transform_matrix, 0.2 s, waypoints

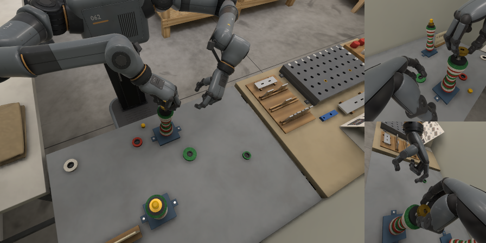R 534 35 1039, 1 0 -100, 63 78 0, 26, tips 17 26 123, 25 67 125, 6 69 124, -13 42 57. L 533 173 992, -29 -49 -82, -91 40 9, 39, tips 17 -8 116, 27 -84 117, 6 -43 75, -13 -40 66. Camera 873 -102 1555, -42 27 -87, 45 89 6
right matrix: -0.780 0.626 0.008 0.534 0.626 0.780 0.000 0.035 -0.006 0.004 -1.000 1.039; gripper: 0.026; thumb: 0.017 0.026 0.123; index: 0.025 0.067 0.125; middle: 0.006 0.069 0.124; ring: -0.013 0.042 0.057
left matrix: -0.285 -0.913 -0.293 0.533 -0.772 0.400 -0.494 0.173 0.568 0.086 -0.819 0.992; gripper: 0.039; thumb: 0.017 -0.008 0.116; index: 0.027 -0.084 0.117; middle: 0.006 -0.043 0.075; ring: -0.013 -0.040 0.066

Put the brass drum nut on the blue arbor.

right matrix: -0.780 0.626 0.006 0.534 0.626 0.780 0.000 0.036 -0.005 0.004 -1.000 1.029; gripper: 0.011; thumb: 0.018 0.038 0.120; index: 0.024 0.061 0.123; middle: 0.006 0.063 0.122; ring: -0.013 0.041 0.057
left matrix: -0.285 -0.913 -0.293 0.533 -0.772 0.399 -0.494 0.173 0.568 0.086 -0.819 0.992; gripper: 0.038; ring: -0.013 -0.040 0.067
